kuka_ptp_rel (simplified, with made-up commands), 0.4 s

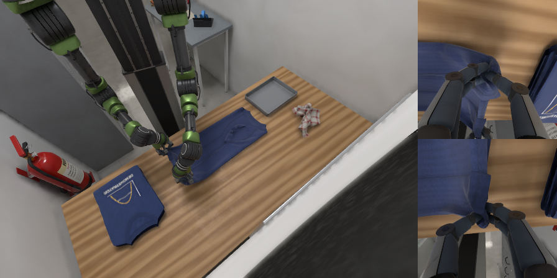R joints -26 -8 101 37 -88 96, 354 -18 101, 1 -4 -100, 34 -94 4, 0, tips 0 -14 143, 12 0 145, -12 1 145. L joints -12 11 79 39 -69 113, 547 52 102, 1 -5 -100, 34 -94 5, 0, tips 0 4 145, 12 -6 147, -12 -9 145. Torso joints 785. Base. Camera 934 151 1049, -52 8 -85, 28 96 -8

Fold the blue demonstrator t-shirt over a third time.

R: PTP_REL {A1 -7.22, A2 1.31, A3 6.29, A4 -3.59, A5 -2.62, A6 10.22}
L: PTP_REL {A1 5.28, A2 -3.65, A3 10.72, A4 3.71, A5 -7.25, A6 -0.21}
